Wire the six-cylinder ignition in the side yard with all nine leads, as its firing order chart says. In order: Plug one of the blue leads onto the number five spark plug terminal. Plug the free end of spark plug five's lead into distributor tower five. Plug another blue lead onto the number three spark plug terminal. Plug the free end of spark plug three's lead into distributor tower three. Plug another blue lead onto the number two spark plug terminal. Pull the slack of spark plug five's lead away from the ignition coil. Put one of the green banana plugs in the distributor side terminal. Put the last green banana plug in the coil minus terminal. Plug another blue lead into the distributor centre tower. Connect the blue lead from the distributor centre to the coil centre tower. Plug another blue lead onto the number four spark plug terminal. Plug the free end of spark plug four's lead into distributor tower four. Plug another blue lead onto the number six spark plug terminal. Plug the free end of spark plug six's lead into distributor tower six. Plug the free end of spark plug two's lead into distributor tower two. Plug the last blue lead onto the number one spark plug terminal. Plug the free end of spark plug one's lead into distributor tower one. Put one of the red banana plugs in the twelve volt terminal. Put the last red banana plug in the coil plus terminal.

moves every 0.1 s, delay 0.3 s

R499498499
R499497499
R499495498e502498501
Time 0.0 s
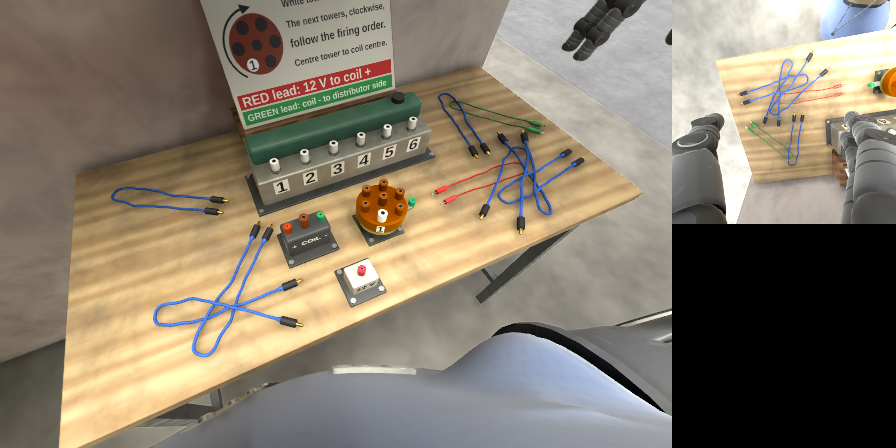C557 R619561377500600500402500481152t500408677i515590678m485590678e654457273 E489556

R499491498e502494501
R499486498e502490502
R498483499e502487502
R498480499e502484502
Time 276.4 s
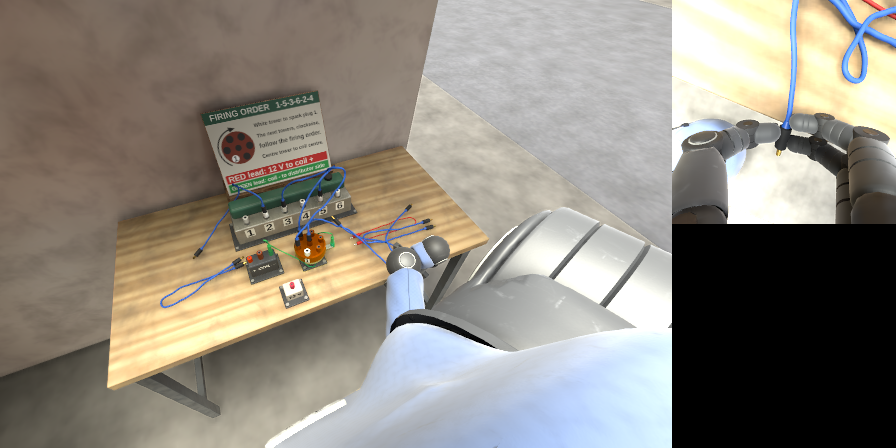C550 R552727379480595524574499567008t500484657i515515657m485514660e537693250 E462550

R500485499t500503499i500500501
R500489498
R500493499t500504498i500499500m500494498
hold
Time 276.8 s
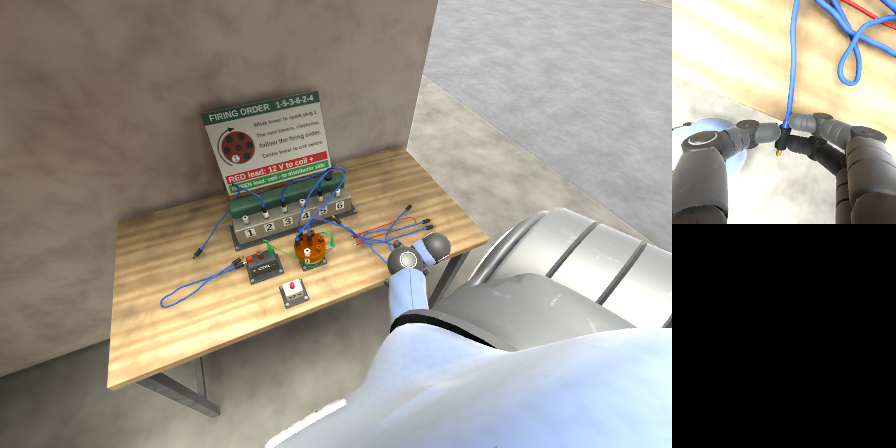C550 R552722379480595523574499567008t500484658i515515659m485514660e544693249 E462550

hold
hold
Rt500507497i500497499m500493497e509501503
Rt500508496i500496498m500491496e518500504
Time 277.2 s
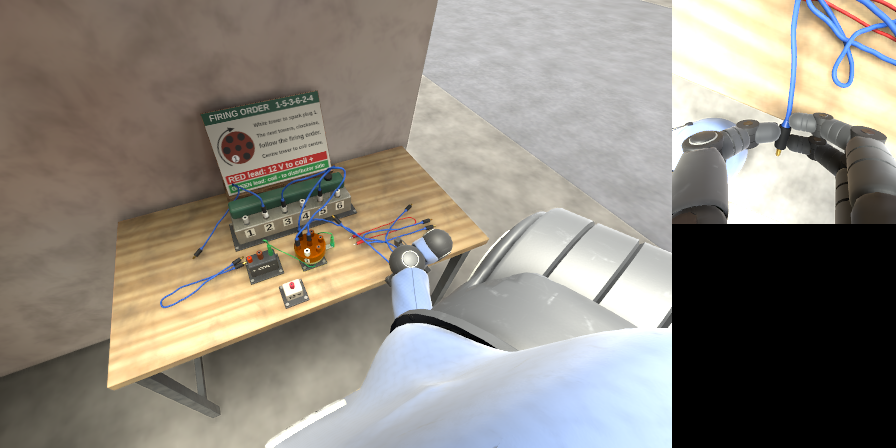C550 R552721379480595523574499567008t500484658i515515659m485514661e545693249 E462550

Re520499505
Ri500496498e520499506
R502495501501498498500t500508496
R506487504504495494500e510499500
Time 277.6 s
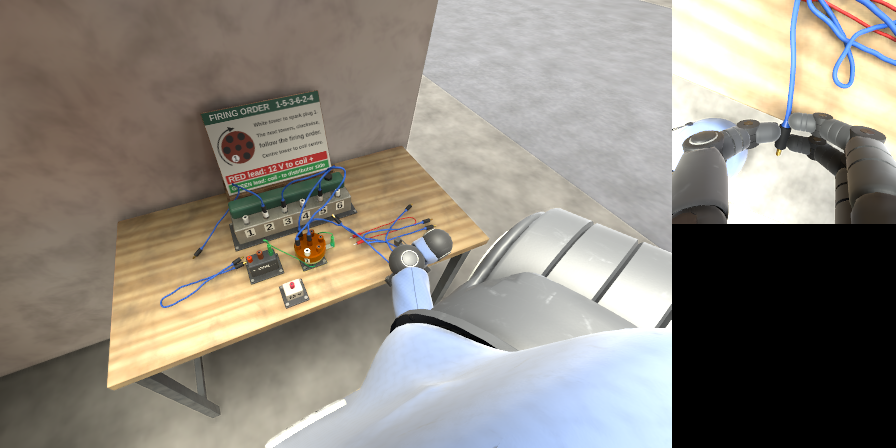C550 R552721379480595524574499567007t500485658i515514659m485514661e552693250 E462550

R510479507508493489500i500496498e513498496
R514471511512490484500t500510494i500494497m500489494e526496494
R518465514515488480500t500512493i500493497m500488494e536493493
R519463514516489479500t500513492i500492496m500486493e542490491
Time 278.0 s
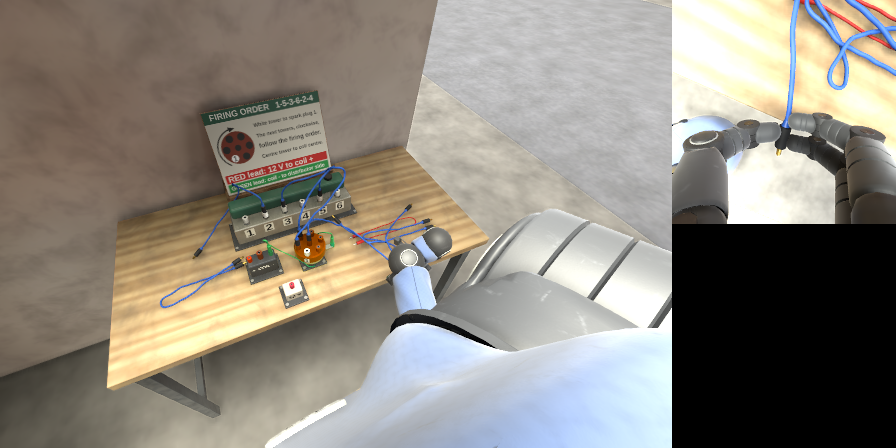C551 R554717380485595527571492570007t500485659i515514659m485514661e559692249 E462550

R519462514518490479500t500515491i500490495m500485492e545487489
R519461514519492480500t500517489i500489494m500483491e547484490
R518460513521494481500i500489494e529486481
R516461512524497483500t500518488m500482490e494494461
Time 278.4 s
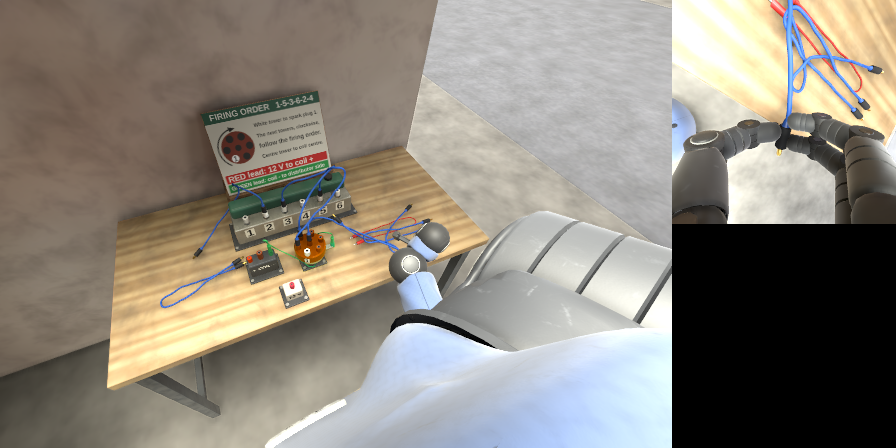C550 R562703387507589546551457575006t500485659i515513659m485514661e584686246 E462550

R512463510527500487500e491492450
R511465508531501491500e522477452
R511469506534501497500e539469458
R511476504536501504500e537470465
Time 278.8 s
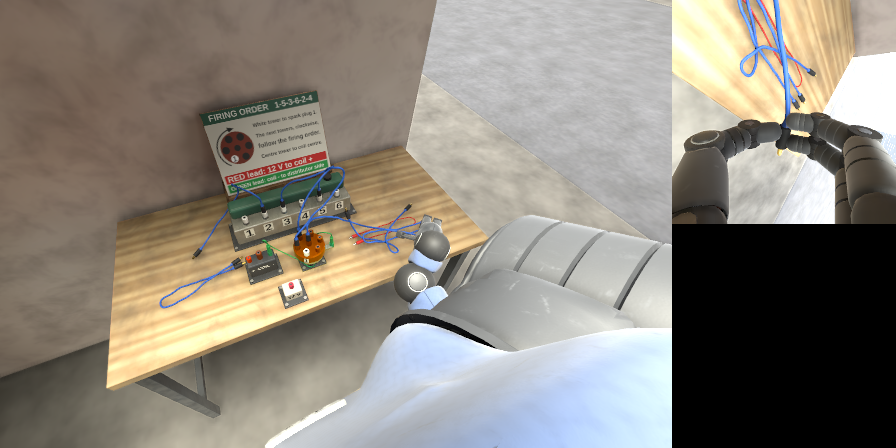C551 R571686394525565572529424559004t500486659i515511658m485514661e589681233 E462550

R509480501535500510500e529475472
R505483498533499516500e519481479
R501486496529498522500
R496491494521496528500
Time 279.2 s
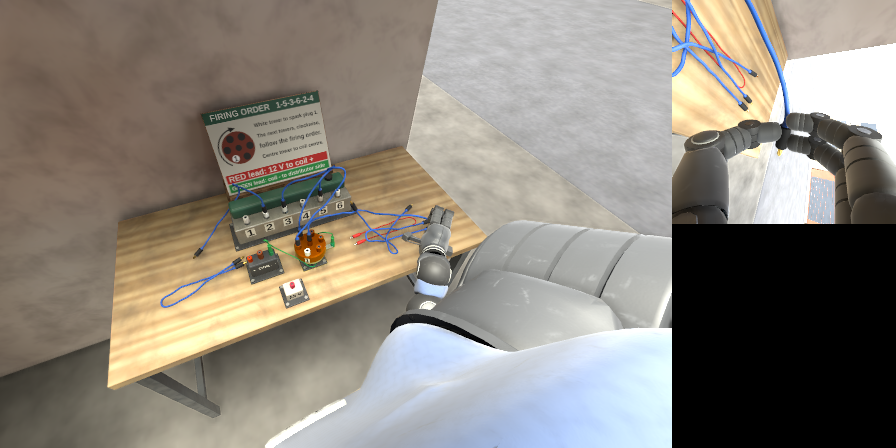C550 R576673398528524593530406515004t500486659i515511658m485514661e602671219 E462550

R493496492513495532500
R491501490504496535500
R489505489496496535500e508490489
R487507488491497534500e514488493
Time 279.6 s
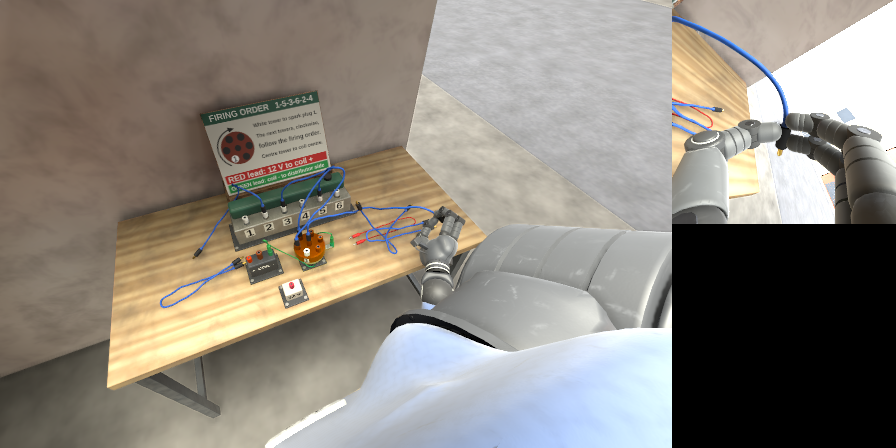C550 R575667395520497598567428484004t500486659i515511658m485514661e604666212 E462550

R487508488489499530500e517488497
R489506491489500524500e517489501
R492505494491500516500
hold
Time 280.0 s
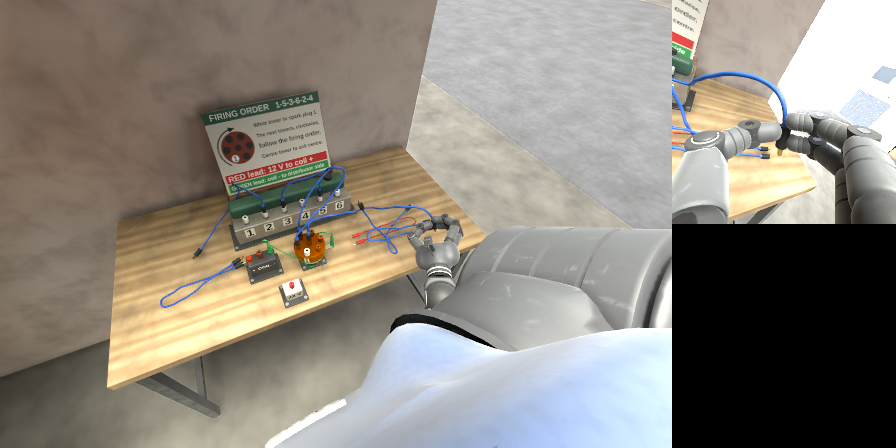C550 R570670391514514598593465492004t500486659i515511658m485514661e608662208 E462550

Rt500516490i500492496m500483492
Rt500512493i500495498m500486494
R499499500500500500500t500509495i500497499m500489496
Rm500489495
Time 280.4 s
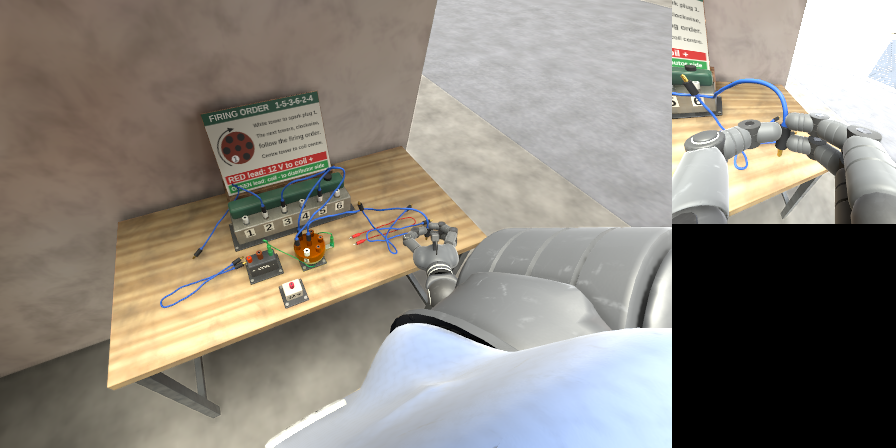C550 R567673389510526596598483494004t500486659i515511658m485514661e611660208 E462550

hold
hold
hold
hold
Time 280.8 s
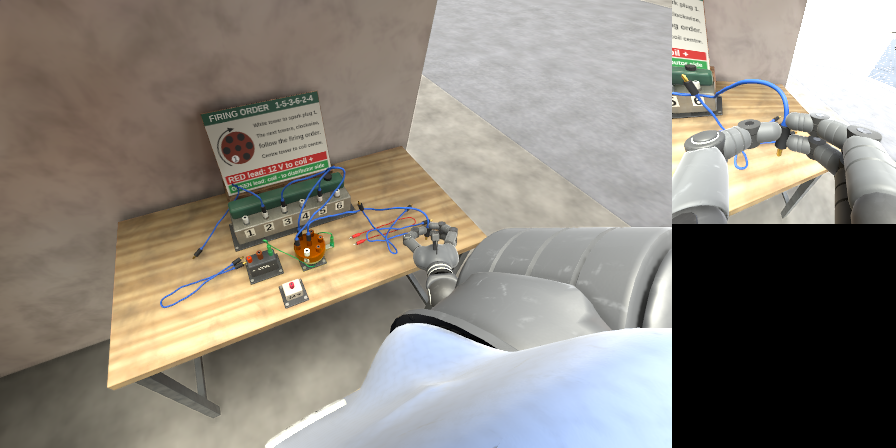C550 R567673389510526596598483494005t500485660i515511659m485514662e611660208 E462550

R501498494497494500500
R502497488494488500500
R504498483493484500500t500512493i500495498m500487494e564443498
R503498480493481499500t500513492i500494497m500486493e555440492
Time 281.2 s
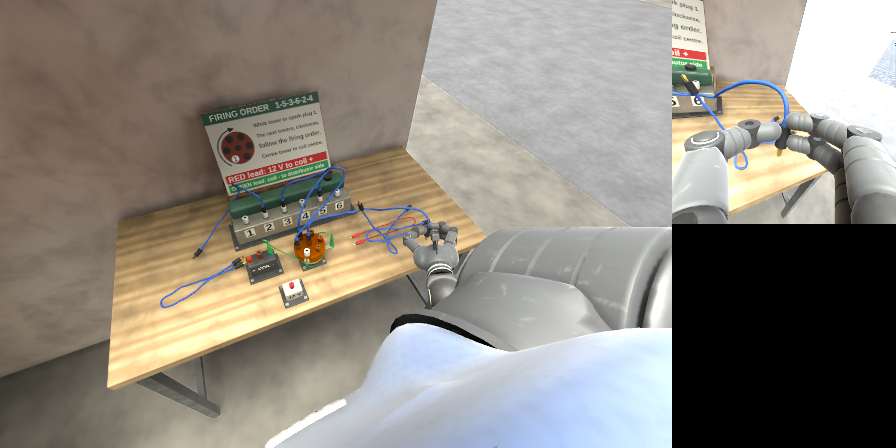C550 R568673387504529596598482501005t500485660i515511659m485514662e617657208 E462550

R500498477493477499500t500516489i500492495m500484491e552435493
R497498473493472500500t500518488i500490494m500482490e547434495
R495500469494469501500t500519487i500489494m500481489e536444496
R493502466496467502500e523461497
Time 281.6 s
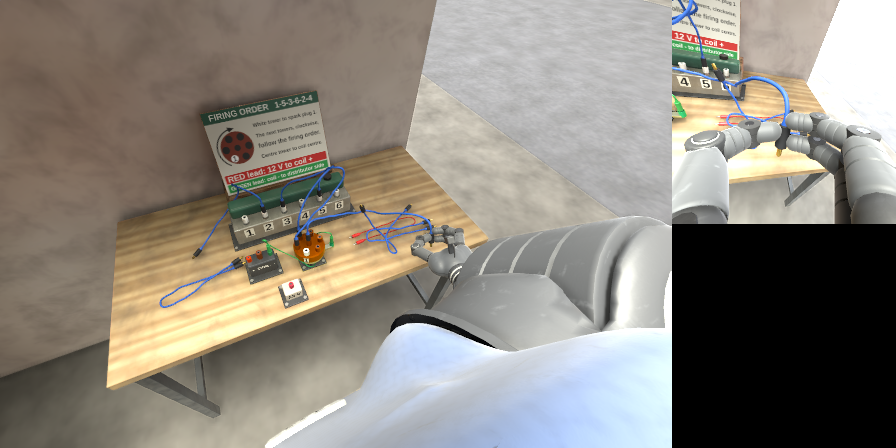C550 R568672380481537591595482527004t500485660i515510658m485513662e639632205 E462550

R490502464498467503500i500498499e511480499
R485502464501467504500i500499500e502500504
R480503464503468505500e497515510
R477504464504470506500e493526515
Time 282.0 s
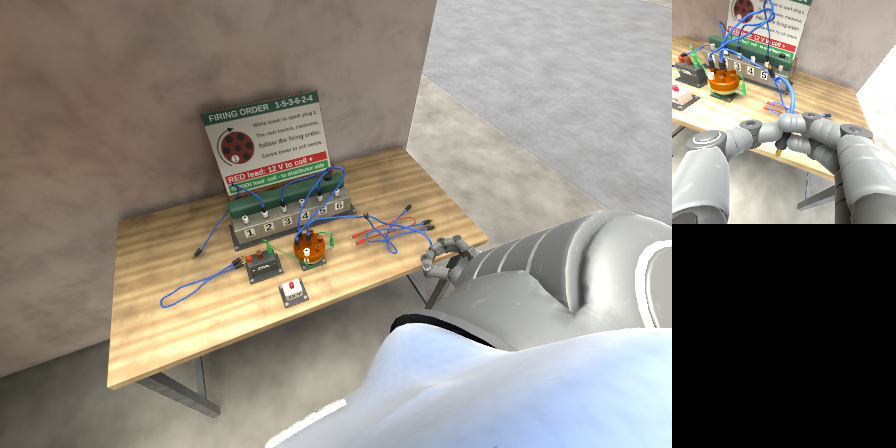C550 R563674363438541567568487572000t500487660i515502654m485514662e648616202 E462550

R474504465504472507500e489533519
R471504466504473508500e486539523
R472503470504477508500e490533525
R477502476503482507500e500518524
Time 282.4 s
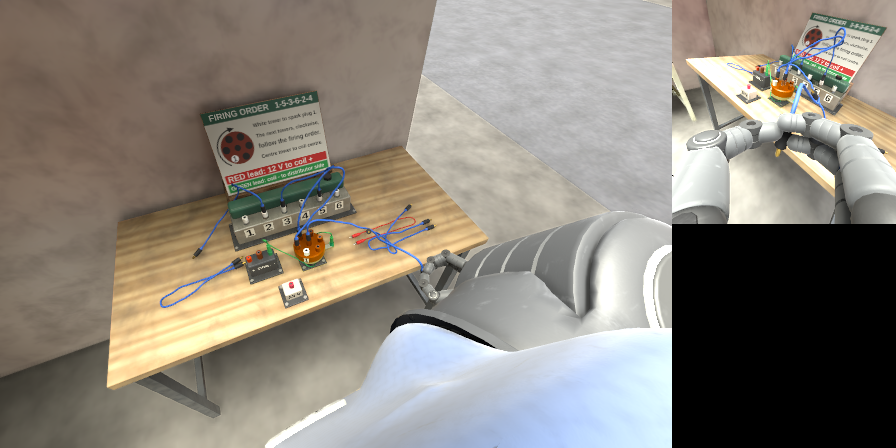C550 R554675348414532541538485591000t500487660i515502654m485514662e643626205 E462550

R483501484502488505500e507505521
R491501492501494502500
Rt500517488m500481490
Rt500513490i500502501m500483491
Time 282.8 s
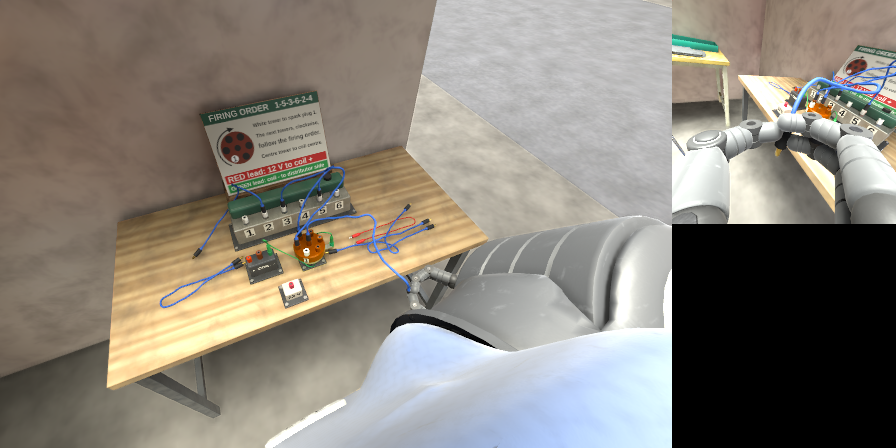C550 R544676337404521518515483597000t500487660i515502654m485514662e641635212 E462550

R498499500500499500500t500510493i500505503m500486494
Rt500508494i500506503m500487494
Ri500504502
Rt500510494i500501501m500486494
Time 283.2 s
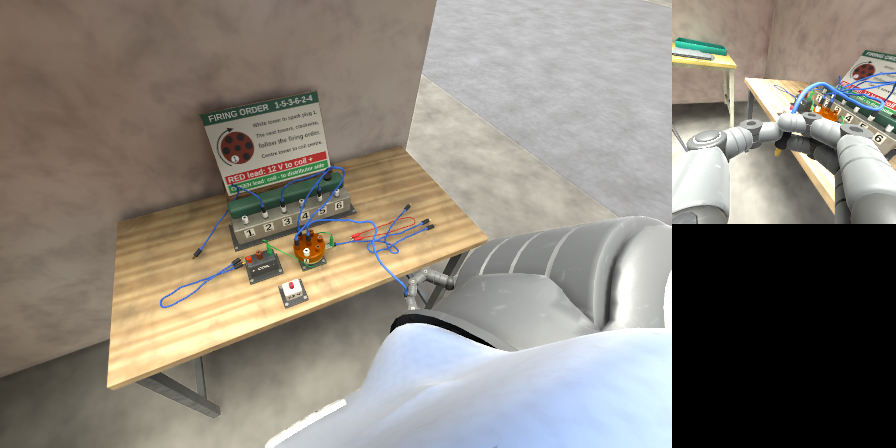C550 R544676336404521517513483598000t500487660i515504656m485514662e642635214 E462550

hold
hold
hold
hold
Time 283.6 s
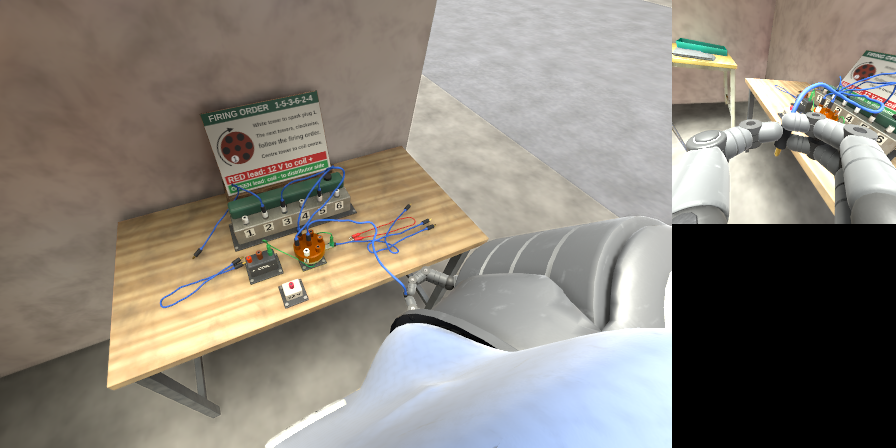C550 R544676336404521517513483598001t500487660i515506657m485514662e642635214 E462550

hold
hold
hold
hold
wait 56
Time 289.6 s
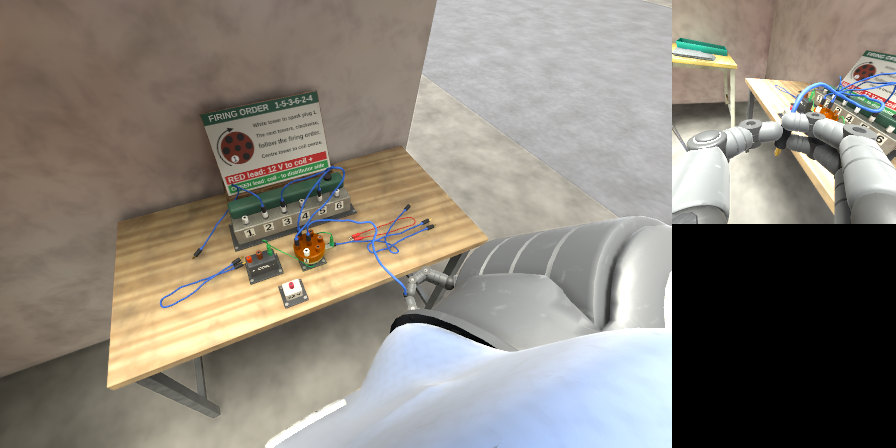C550 R544676336404521517513483598001t500487660i515506657m485514662e642635214 E462550

hold
hold
hold
hold
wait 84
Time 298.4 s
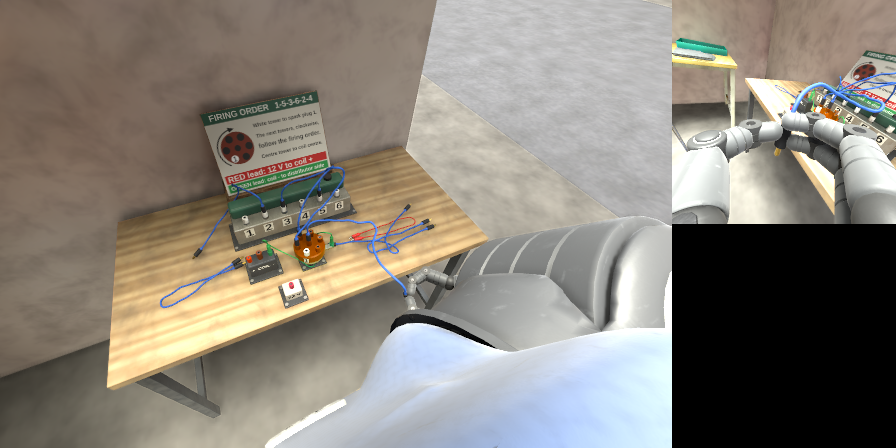C550 R544676336404521517513483598001t500487660i515506657m485514662e642635214 E462550

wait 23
R490496503498498499500
R481493506495496497500
R472490509493494496500t500511492i500499499m500486493
R466488511492493495500t500513491i500497499m500484492
R463487513491493494500t500515490i500496498m500483491
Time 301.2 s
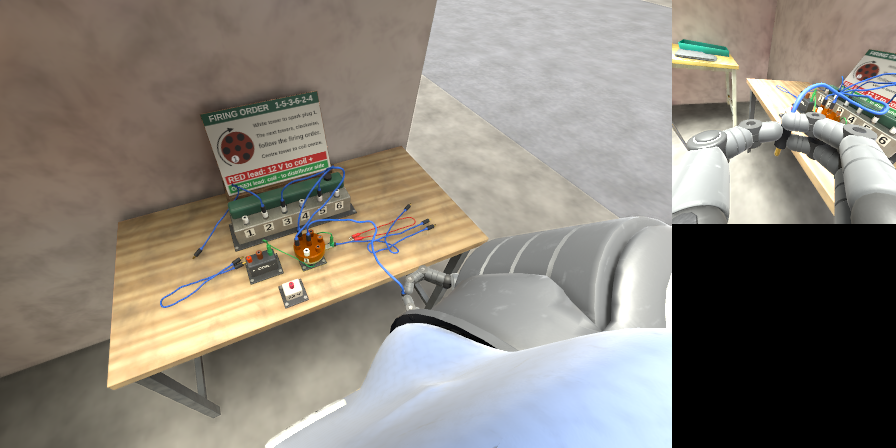C550 R539675338404524512509487599001t500487660i515506657m485514662e643636219 E462550

R462487512491493494500t500516489i500496498m500481491
R461487512491493495500t500518487i500496497m500480489
R461487512492494495500t500519486i500496497m500478488
R461488513493494494500
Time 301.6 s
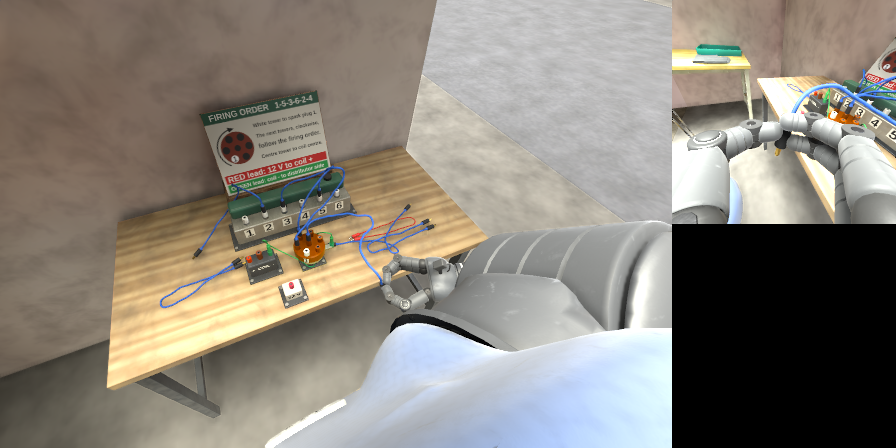C550 R525670342405532499499499600000t500487660i515503656m485514662e647641241 E462550

R461489513493494494500
R461489513494495495500
R461490512494495495500
R460490512495496494500
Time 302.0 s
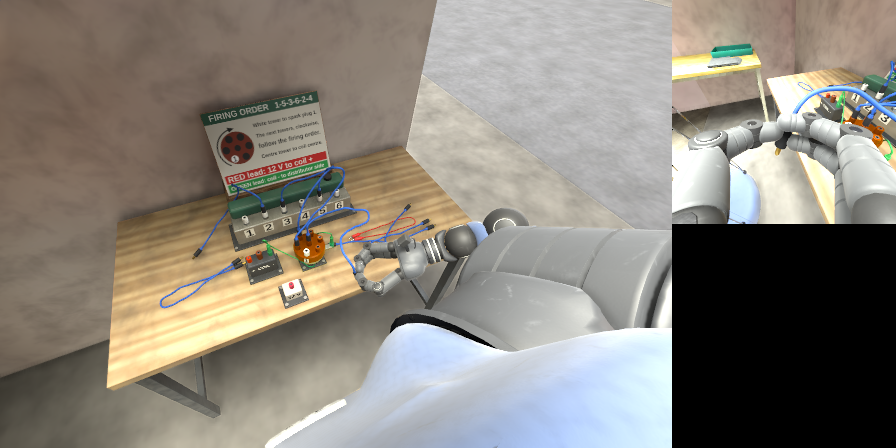C550 R508666347409539486490512599000t500488660i515502655m485514663e647646270 E462550

R460490513496496494500
R461492512497497494500
R463493512499498494500e475504552
R463494512500499494500e478497552
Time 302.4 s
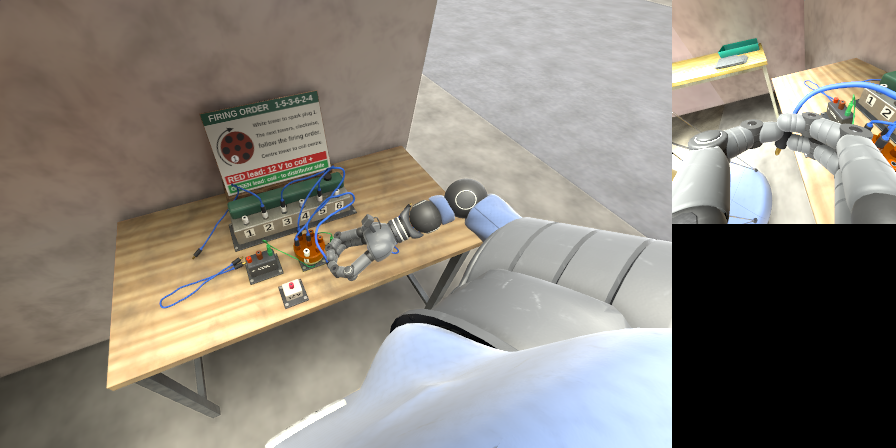C551 R489662354414546476484522596000t500488660i515502655m485514663e640648299 E462550

R462494512501500494500e490476561
R464496511503501494500e490474556
R467497511505502494500
R467498510506503494500
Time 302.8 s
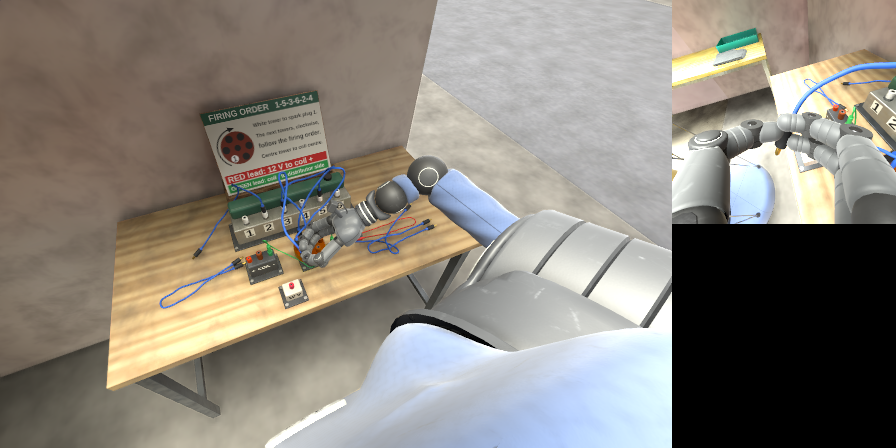C551 R474660359419553474485524596000t500488660i515502655m485514663e632644325 E462550

R465500510509504493500
R463502511512506492500
R463504512514508492500e464503529
R464506513517508493500
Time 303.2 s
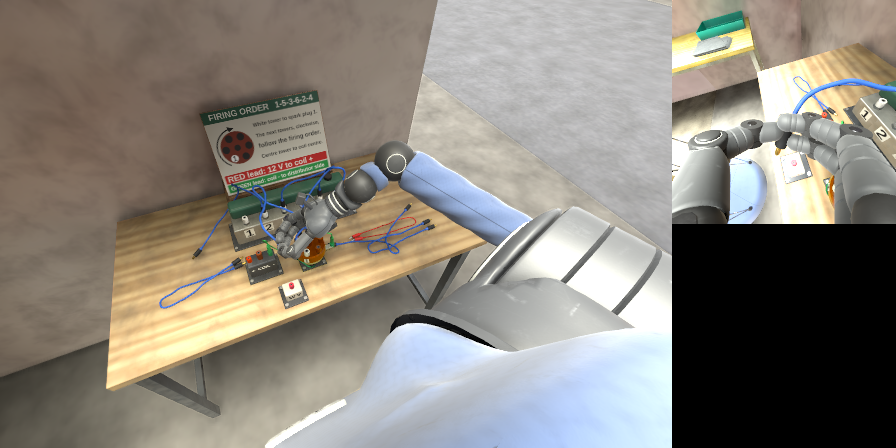C551 R457661365425564485492514599000t500488660i515502655m485514663e618643343 E462550

R465506512519509494500
R466507511520510494500
R469508510522510496500
R474509508522510498500
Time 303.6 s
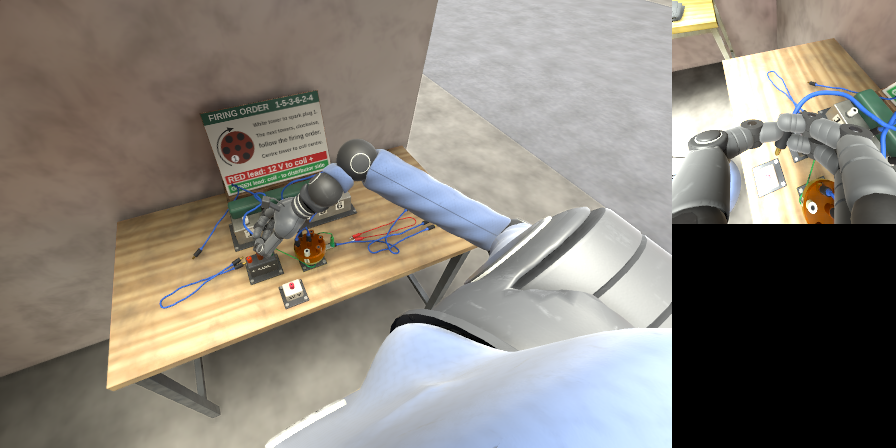C551 R442664373432572512506489599000t500488660i515502655m485514663e600648353 E462550

R485507503516508500500
R495504500510505500500
R497503499508503501500
R496503499507503502500t500517487i500498499m500479489
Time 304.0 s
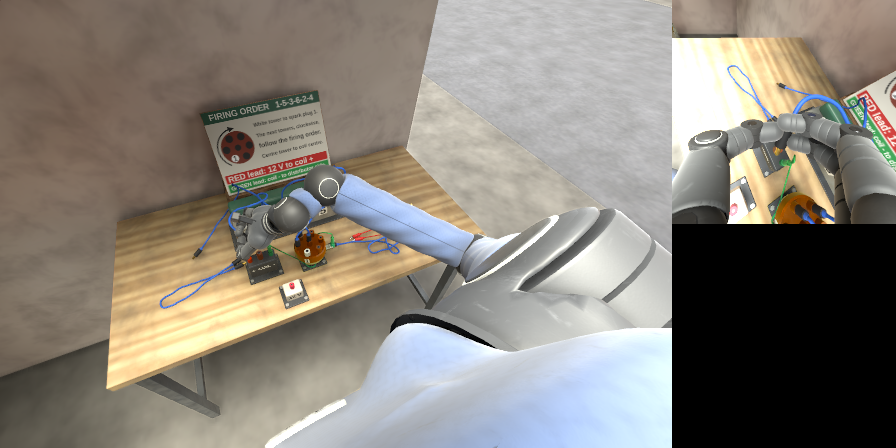C551 R433668377437568537516465592000t500488660i515502655m485514663e588661346 E462550

R497503500507503501500
R495502499507502501500t500518486i500497499m500478488e511519462
R497503500507503502500e510519457
R499503500507503502500i500497498e512514462
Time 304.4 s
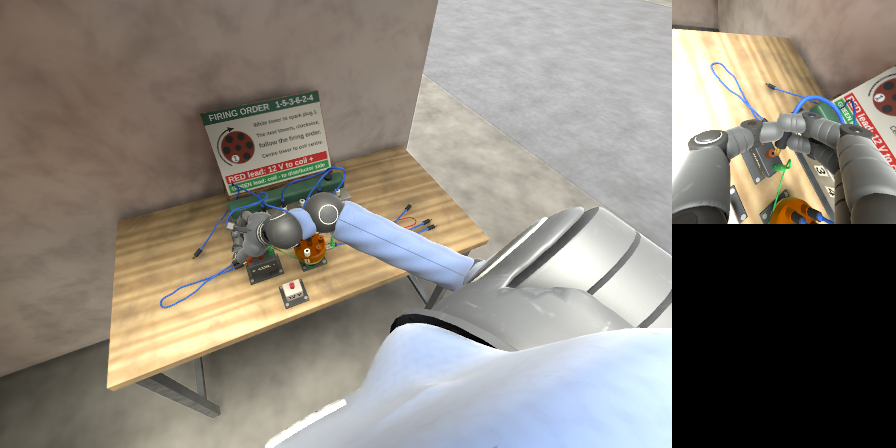C551 R431669378438563546520456587000t500488660i515502655m485514663e589668334 E462550

R501503499508502502500e512508472
R503503499508502503500e510507476
R503504500508503503500
R502504500508503503500e500509475
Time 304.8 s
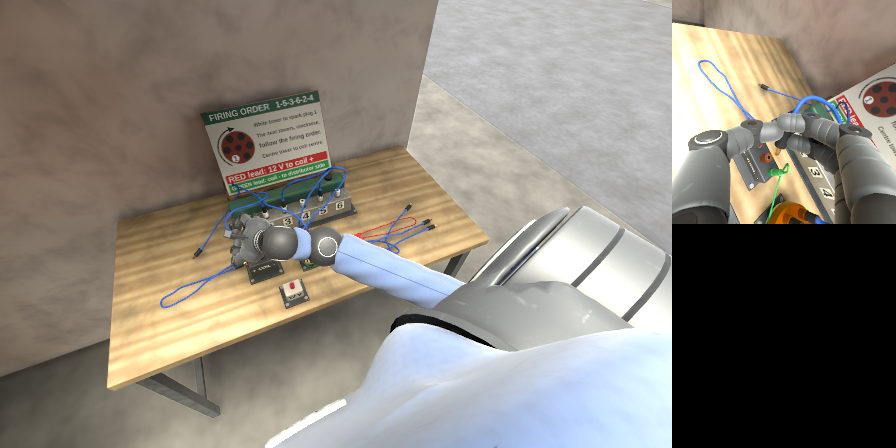C551 R430671379438557554524448582000t500488660i515501655m485514663e591675320 E462550

R502504500508503503500e497511470
R502503500508503503500e495512468
R503505500511505505500
R504509500515509508500
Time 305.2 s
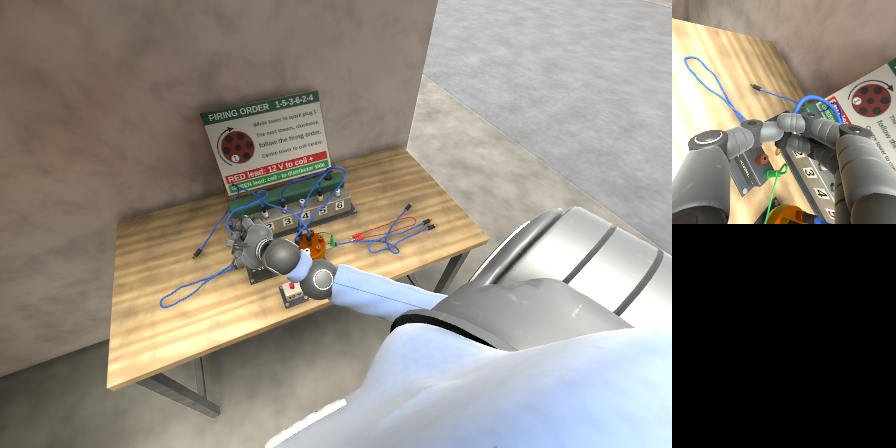C551 R431672379438549561528441576000t500488660i515501655m485514663e590679310 E462550

R507511502516515510500
R507510503513521513500
R506508504508524516500
R505504506503525518500
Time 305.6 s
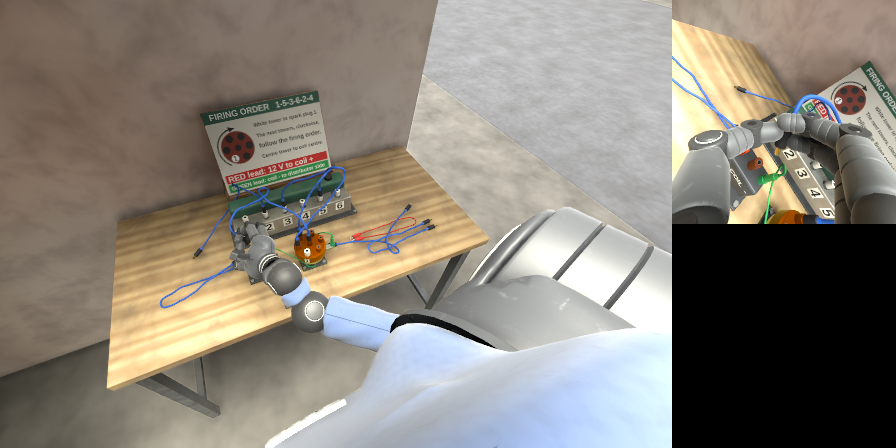C551 R433676381445527579548433556000t500488660i515501655m485514663e585686291 E462550

R504503508500525520500
R504504508500524522500e439509462
R503508508502523522500e443505471
R503515507504520521500
